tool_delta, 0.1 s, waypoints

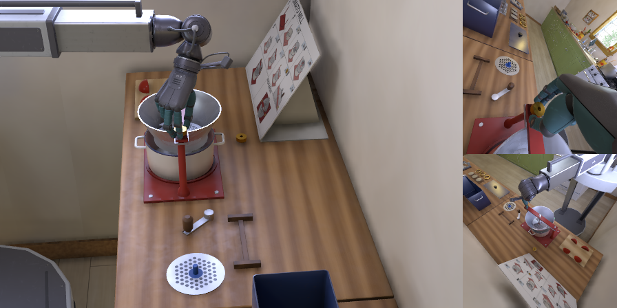R -120 941 1424, 0 100 1, -47 1 -88, 27, tips 16 27 122, 23 67 123, 7 70 124, -8 29 70, -17 30 61. Base. Camera 1142, 0 58 81, 100 0 0

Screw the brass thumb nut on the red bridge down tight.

R500500500500500422510t499495500i500506500m500503499r499501504l499501505 B500501500
